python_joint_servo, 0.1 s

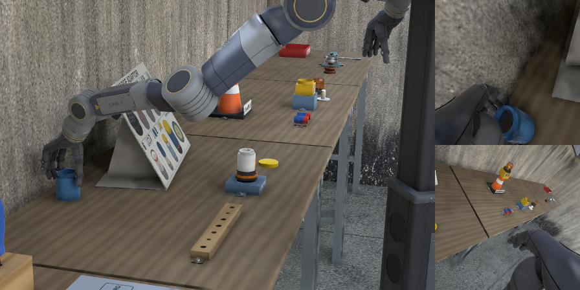R joints 43 66 -66 112 43 -98 49, 495 -162 1191, 0 0 -100, 100 0 0, 96, tips 15 -12 123, 21 106 124, 4 106 125, -13 107 122, -28 104 102. L joints 75 54 -60 35 59 -39 -21, 456 680 913, 0 0 -100, -87 -50 0, 71, tips 15 -4 125, 21 -90 125, 4 -90 125, -12 -91 122, -28 -92 108. Torso joints 751. Base. Camera -1305 765 1494, 93 -25 -27, -25 -97 1
right.servo_j([0.755, 1.159, -1.145, 1.959, 0.753, -1.709, 0.856])
right.gripper.move(0.096)
right.move_thumb(0.015, -0.012, 0.123)
right.move_index(0.021, 0.106, 0.124)
right.move_middle(0.004, 0.106, 0.125)
right.move_ring(-0.013, 0.107, 0.122)
right.move_little(-0.028, 0.104, 0.102)
left.servo_j([1.302, 0.934, -1.047, 0.608, 1.034, -0.685, -0.374])
left.gripper.move(0.071)
left.move_thumb(0.015, -0.004, 0.125)
left.move_index(0.021, -0.090, 0.125)
left.move_middle(0.004, -0.090, 0.125)
left.move_ring(-0.012, -0.091, 0.122)
left.move_little(-0.028, -0.092, 0.108)
torso.move(0.751)
base.move(0.000, 0.000, 0.000)

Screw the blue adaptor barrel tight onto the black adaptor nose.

left.gripper.move(0.068)
left.move_thumb(0.015, -0.008, 0.125)
left.move_index(0.021, -0.086, 0.125)
left.move_middle(0.004, -0.086, 0.125)
left.move_ring(-0.012, -0.087, 0.122)
left.move_little(-0.028, -0.088, 0.109)
